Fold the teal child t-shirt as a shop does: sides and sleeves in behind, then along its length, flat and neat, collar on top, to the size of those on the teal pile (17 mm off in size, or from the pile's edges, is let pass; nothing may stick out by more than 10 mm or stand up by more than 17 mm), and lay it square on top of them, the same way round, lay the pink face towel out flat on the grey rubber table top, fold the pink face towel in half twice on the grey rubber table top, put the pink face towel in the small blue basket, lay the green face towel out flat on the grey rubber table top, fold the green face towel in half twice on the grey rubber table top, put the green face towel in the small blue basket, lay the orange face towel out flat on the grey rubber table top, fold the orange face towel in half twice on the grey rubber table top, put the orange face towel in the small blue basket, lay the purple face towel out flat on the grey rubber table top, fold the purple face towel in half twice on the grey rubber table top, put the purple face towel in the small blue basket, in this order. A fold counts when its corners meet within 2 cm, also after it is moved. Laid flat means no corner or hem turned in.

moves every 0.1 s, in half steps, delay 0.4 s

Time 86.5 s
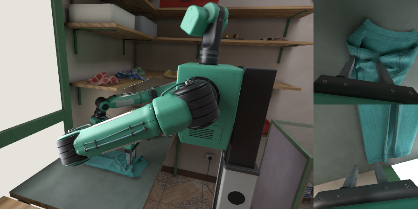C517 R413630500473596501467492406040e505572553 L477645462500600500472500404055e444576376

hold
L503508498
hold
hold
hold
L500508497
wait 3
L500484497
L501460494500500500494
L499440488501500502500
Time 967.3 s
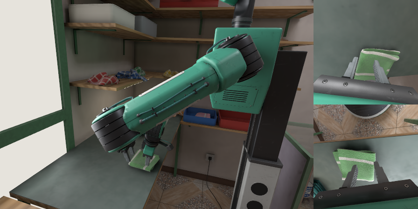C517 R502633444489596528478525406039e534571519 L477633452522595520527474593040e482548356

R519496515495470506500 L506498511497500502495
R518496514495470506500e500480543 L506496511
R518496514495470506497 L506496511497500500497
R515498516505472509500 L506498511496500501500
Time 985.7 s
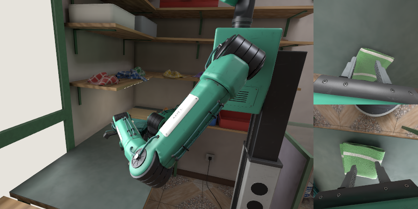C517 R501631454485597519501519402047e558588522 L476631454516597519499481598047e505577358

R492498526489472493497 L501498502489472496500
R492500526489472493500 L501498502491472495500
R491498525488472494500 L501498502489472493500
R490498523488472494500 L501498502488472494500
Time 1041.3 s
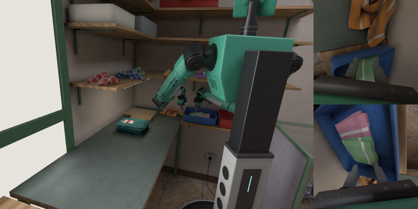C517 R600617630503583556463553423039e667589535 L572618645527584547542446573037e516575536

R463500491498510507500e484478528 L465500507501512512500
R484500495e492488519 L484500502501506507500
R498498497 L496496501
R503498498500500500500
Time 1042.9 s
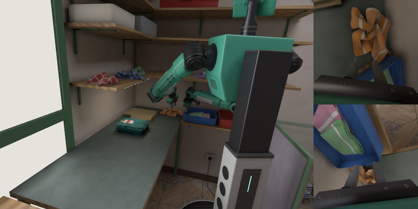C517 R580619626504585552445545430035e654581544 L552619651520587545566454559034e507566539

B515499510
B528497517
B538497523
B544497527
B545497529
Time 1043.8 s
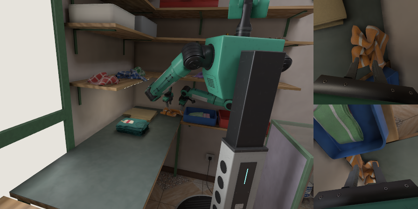C517 R568620640500586552450545426035e648580562 L539619662517587546562454564034e502566547

hold
hold
hold
hold
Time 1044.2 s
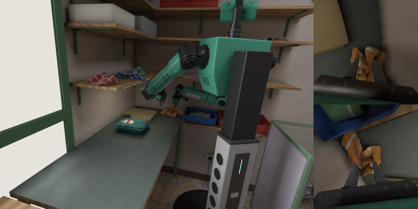C517 R556619651497586552455545423035e641581580 L526619671514587547557454568034e496566554

hold
hold
hold
hold
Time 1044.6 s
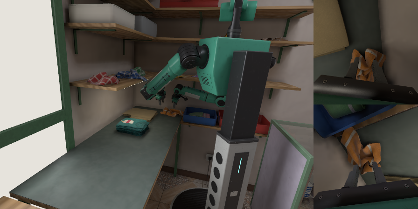C517 R554619652496585552456545422035e640581582 L524618672513587548557454568034e495566555

hold
hold
R502508499494498502500 L504508502494498502500
R502520499488494504497 L506518505489496506500
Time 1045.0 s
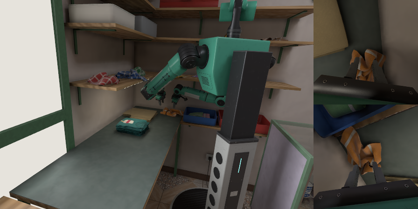C517 R554619653496586552456545422035e640581582 L523619673514587548557454568034e495566555

R502530499484492505500 L508528507485494509500
R502536499479492506500 L508534507480492510500
R500540497476490506500 L508536507477492510500
R500538497478490504500 L508536507477492510500
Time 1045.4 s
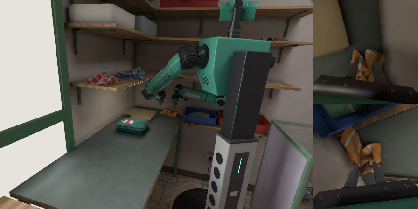C517 R554620652495586550457544421035e640581582 L524620673513588546556455569034e496566556

R503530498482492504500 L506526505483494508500
R503518498488494504500 L505516504489496506500
R502508496 L504506499495498504500
L503498498
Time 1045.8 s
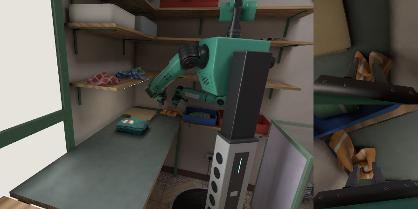C517 R554628653489593536461530413032e639580583 L525628675505594534555469578034e504564565

hold
hold
hold
hold
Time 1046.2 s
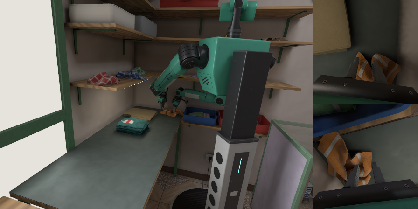C517 R554633652486595527464520409032e638579584 L526632676500597525554479582034e511562571

R504498499
R506498501
hold
hold
R502496499
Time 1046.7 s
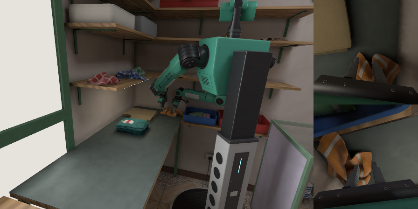C517 R554633652486595527464521409032e638579584 L525632676499597525554479582034e511562571

hold
L502496499
R503496498e498504507 Le503504508
Re499516508 Le499514506
Re499522508 Le496520505
R502498499e496520508 Le496518505
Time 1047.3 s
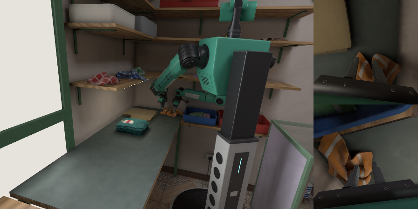C517 R554633653486595527464521409032e639579584 L525632676499597525554479582034e511562571

R502498499e495514506 L504498499e499512506
Le503504508
L503496498
hold
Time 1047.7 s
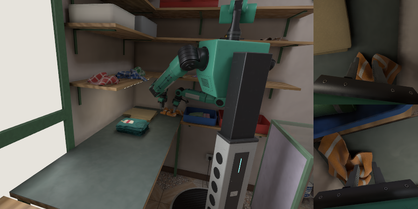C517 R554633653486595527464521409032e639582585 L525632676499597525553479582034e509565571

hold
hold
R502502499497500500500 L500502497498506501500
R502504499494500499500 L501504494496514501500
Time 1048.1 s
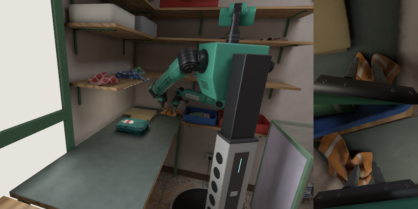C517 R554633653486595527464521409032e639585585 L526632676499597525554479582034e508567571

R502506499494500499500 L501506494496520501500
R502506499494502499500 L502510493494524502497
R502508499493502498500 L501510492493526501500
R502508499493502498500 L499508493493528501500
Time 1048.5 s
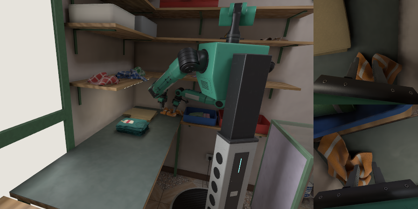C517 R554634653486596526464519409032e639584585 L525633676500597524556480580034e508567571

R502508499493502498500 L499510493493526501500
R500508500493502498500 L501510492493526501500
R500508500493502498500 L500510490493526501500
R502508499495502496500 L498508491494526502500
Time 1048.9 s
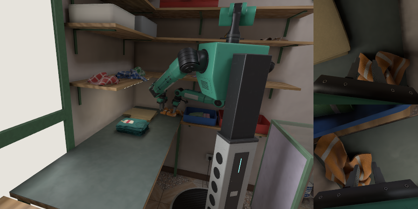C517 R554635653487597522464516408032e637583586 L525635675503598520568484571031e509566573

R503506498496500498500 L499506493494520502500
R502502499497500500500 L502502496496514501500
L502500496
R502498499 L502498496500502500500
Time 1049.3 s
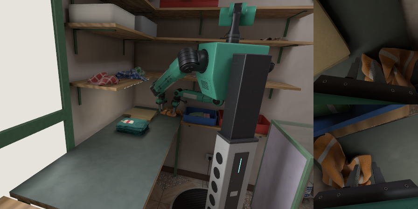C517 R553638653490598516462511408032e634580587 L524638674506599513583488555031e511564575

L502498496
hold
hold
hold
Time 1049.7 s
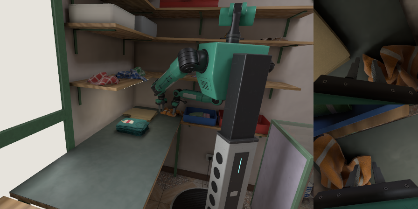C517 R553639653491599514462510408032e632579588 L524639673507599510588490547031e513563577

R503512498 L503508498
R503526498 L503520498498500501500
R503534498 L503526498
R504530499498500501500 L503524498
R504518499 L502514496
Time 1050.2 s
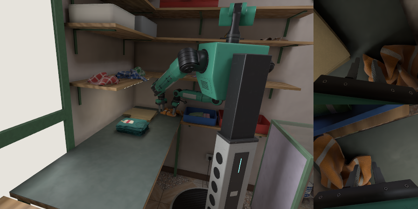C517 R553639653491599515462510408032e632579588 L524640673507599510588490547031e513563577

R503504498500500500497
R503500498
hold
hold
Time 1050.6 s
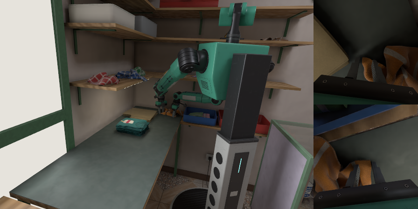C517 R554646653491599514462509408032e631579587 L524645674506599509588490547031e517563579

hold
L502500496
R502504499 L502502496
L502504496
hold
R503506500 L503506498
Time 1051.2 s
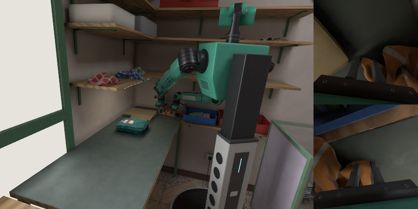C517 R554646653491599514462509408029e631579587 L524645673506599509588490547031e518563579

hold
hold
L502506496500500500500
hold
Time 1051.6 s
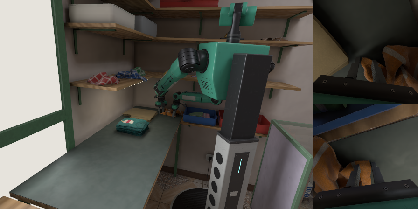C517 R554646653491599514462509408029e631578587 L524645673506599509588490547031e518563579

hold
R503506500502500499493 L503506498502500499493
R505506504504500499500 L507506499502500496500
R505504506506500498493 L510506500504500495493
R506506508508500497500 L511506501504500495500
R507504509510502497493 L511504501504500492493
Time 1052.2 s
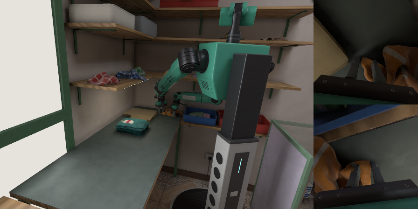C517 R554646653491599513462509408029e630578588 L524645673506599509588491547031e519563579

R509506511512502496500 L512504503506500488500
R509504511512500496496 L512504503506500488495
R509504511510500497500 L512504503505500491500
R509504508506500498497 L512504503504500495497
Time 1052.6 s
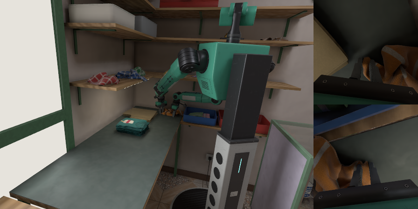C517 R554646653492598516463512408018e630578587 L525645674508599511587488547019e518563579

R508504507
R506504505
R506506505 L508502501
hold
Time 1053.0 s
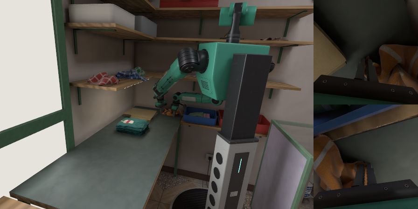C517 R554646655495597524463520409007e631579587 L526645674515598514586480547006e517565577

R506506505502500499504 L508502501502500499504
L507502499
hold
hold
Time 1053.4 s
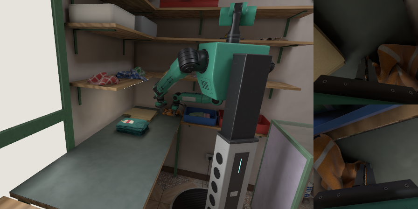C517 R554646655495597524463521409004e631579587 L527645675516598514586479546004e517565577

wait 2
R506500505 L504498499
R506488505e498482501 L504486499e509482505
R504474502e498466501 L506472498e511466507
R504466499e497460502 L506464498e511460507
R505474496e497472502 L504472495e511472507
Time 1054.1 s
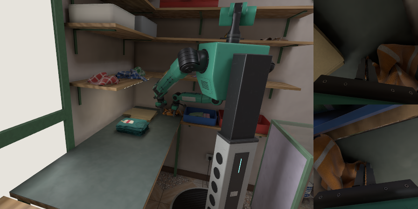C517 R554646655496597524463521409004e631579587 L527645675516598515586478546005e517565577

R502490496
L500498497
hold
hold
